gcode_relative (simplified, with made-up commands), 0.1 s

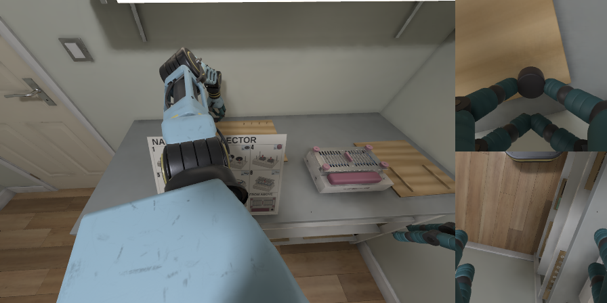R 410 -21 275, 0 0 -100, 0 100 0, 112, tips 19 -66 131, 19 66 131, -19 66 131, -19 -66 131. L 235 775 62, 5 10 -99, -83 56 1, 20, tips 18 18 130, 19 -18 131, -19 -6 127, -19 6 127. Base. Head 72 49. Camera 76 78 577, 20 63 -75, 95 -30 0

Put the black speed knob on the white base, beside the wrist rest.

T2 G91 G1 X9.5 Y-16.5 Z0.5 A-0.3 B0.2 C-1.3 S5.1
